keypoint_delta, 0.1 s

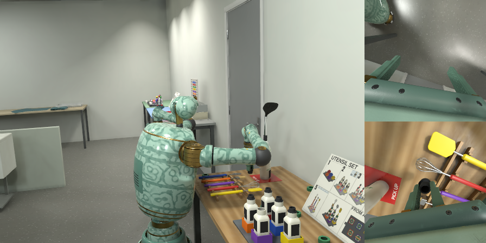R 356 581 1797, -1 100 2, -70 1 -71, 23. L -198 538 2410, 0 100 0, -35 0 94, 110. Base. Camera 1502, -1 16 99, 100 5 0

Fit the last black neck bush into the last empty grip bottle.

R495472451482499484512499519 L500500500 B500500500
